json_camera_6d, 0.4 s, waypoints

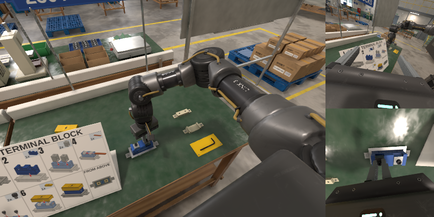R -76 144 717, 0 70 72, -81 42 -41, 12. L -530 208 267, 58 -51 63, 81 39 -44, 110. Head -29 46. Camera 1509, 0 -70 -72
{"right": {"position": [-0.076, 0.144, 0.717], "rotation": [0.587, 0.579, -0.565, -0.809, 0.421, -0.410], "gripper": 0.012}, "left": {"position": [-0.530, 0.208, 0.267], "rotation": [0.023, -0.768, -0.640, 0.813, 0.387, -0.435], "gripper": 0.110}, "head": [-0.500, 0.799]}

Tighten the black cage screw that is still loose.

{"right": {"position": [-0.076, 0.145, 0.717], "rotation": [0.595, 0.575, -0.562, -0.804, 0.426, -0.415], "gripper": 0.027}, "left": {"position": [-0.530, 0.208, 0.267], "rotation": [0.023, -0.768, -0.641, 0.812, 0.388, -0.436], "gripper": 0.110}, "head": [-0.497, 0.798]}
